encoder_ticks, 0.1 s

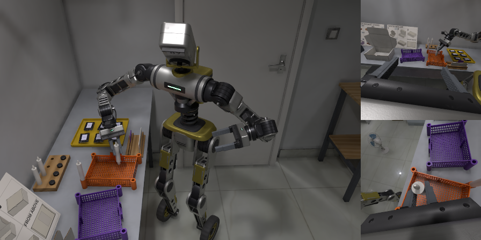R joints 18 57 -31 128 -113 62 -11, 388 -149 160, 33 55 -77, 86 -51 1, 21. L joints -30 36 64 132 -55 83 -53, 275 310 345, 56 -79 -27, -83 -54 -14, 110. Torso joints 472. Base. Camera 1125 687 1070, -70 -45 -56, -54 84 -1
2257,2697,1694,3507,758,2759,1919,21,1702,2456,2782,3549,1417,2991,1440,110,472,0,0,2048

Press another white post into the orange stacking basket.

2276,2669,1666,3514,763,2778,1891,0,1702,2456,2781,3549,1418,2991,1440,110,472,0,0,2048
